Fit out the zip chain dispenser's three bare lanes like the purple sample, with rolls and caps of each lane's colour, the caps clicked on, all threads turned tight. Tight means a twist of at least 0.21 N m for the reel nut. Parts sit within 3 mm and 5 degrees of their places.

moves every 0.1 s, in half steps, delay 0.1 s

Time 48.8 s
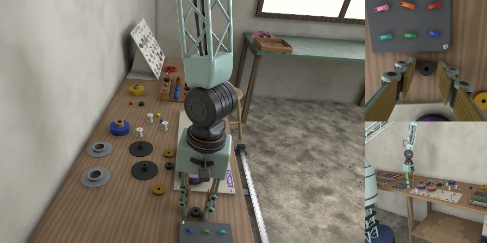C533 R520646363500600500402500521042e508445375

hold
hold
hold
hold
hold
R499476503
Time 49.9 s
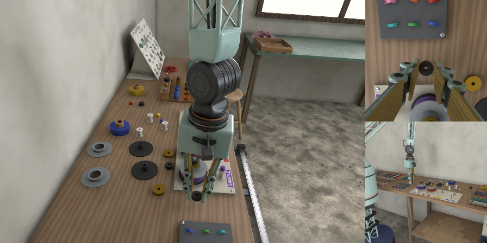C533 R520630372500600499401500514026e524426370

R499460605500474500500
R497468606501472502500
R500476613503472501500
R502484612504472500500
R503490614504472500500
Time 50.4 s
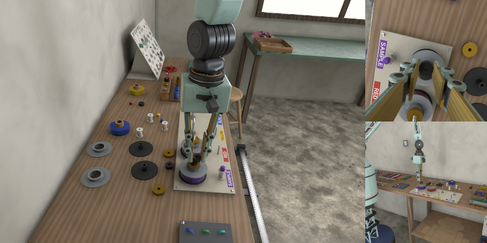C533 R519621400500600498401500489026e538423377

R502496612504472500500
R501504600504474500500
R501510584504476500500
R501514558504484500500
R501516534504492500500
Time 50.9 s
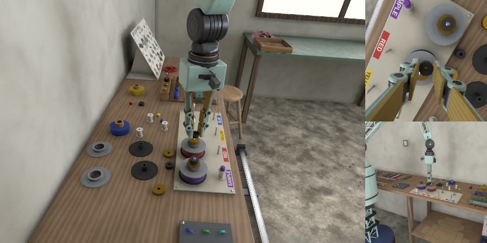C533 R519621426500600498406499466026e543429387

R501512513
hold
hold
hold
hold
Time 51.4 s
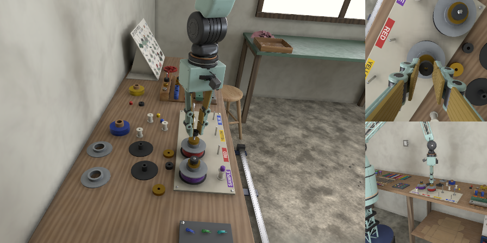C533 R520623428500600500407500464026e543430388

hold
R497502499
R497506499
R500510500
R500512500
R500512500
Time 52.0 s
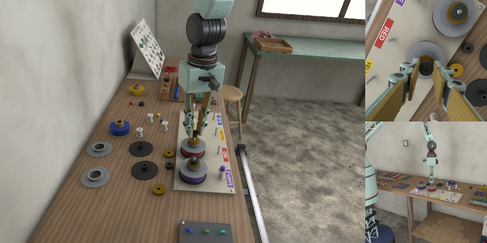C533 R519624428500600500407500464026e542431389

R500512500
R500512500
R500512500
R499508498
R500500500
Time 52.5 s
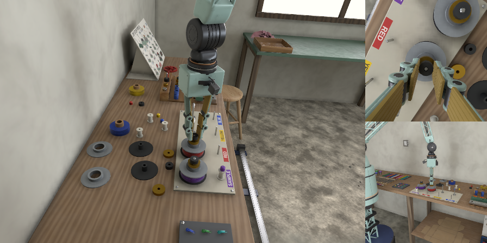C533 R520627428500600500407500464026e542433390

hold
hold
hold
hold
hold
